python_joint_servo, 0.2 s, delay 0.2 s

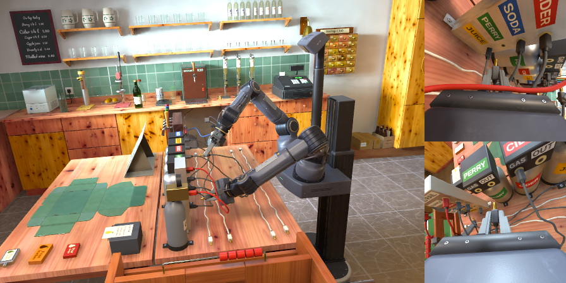R joints -25 49 26 76 -67 48 90, 586 136 254, 61 23 -76, -13 -92 -38, 15. L joints 57 45 39 92 -144 -27 138, 598 320 116, 68 -54 -49, 12 -58 81, 15. Torso joints 496. Base. Camera 684 1579 823, -8 -94 -33, -99 11 -5
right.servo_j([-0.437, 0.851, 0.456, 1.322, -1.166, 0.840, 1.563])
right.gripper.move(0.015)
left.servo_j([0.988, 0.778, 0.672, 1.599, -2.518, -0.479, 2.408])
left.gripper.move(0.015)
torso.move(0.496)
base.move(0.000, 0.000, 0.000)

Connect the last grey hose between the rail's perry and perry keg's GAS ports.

right.servo_j([-0.418, 1.050, 0.515, 1.076, -1.138, 0.788, 1.342])
right.gripper.move(0.000)
left.servo_j([0.841, 0.884, 0.517, 1.341, -2.486, -0.784, 2.399])
left.gripper.move(0.000)
